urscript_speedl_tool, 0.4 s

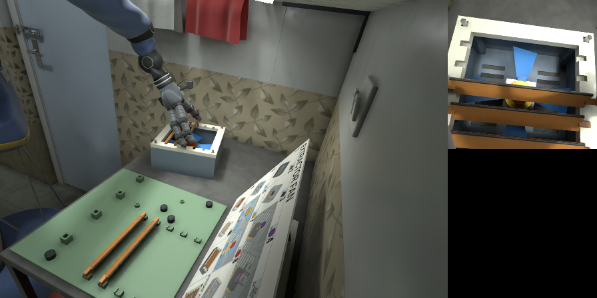R -66 395 804, 57 82 -8, -9 -3 -100, 152, tips 0 -106 167, 15 102 171, -15 106 168. Base. Camera 521, 6 50 86, 99 -11 0

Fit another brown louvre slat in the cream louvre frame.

speedl(in_tool([-0.001, -0.004, 0.002, 0.00, 0.00, 0.00]), a=5)
rq_move(0)
set_thumb([0.000, 0.000, 0.000])
set_index([0.000, 0.000, 0.000])
set_middle([0.000, 0.000, 0.000])
set_base([0.000, 0.000, 0.000])
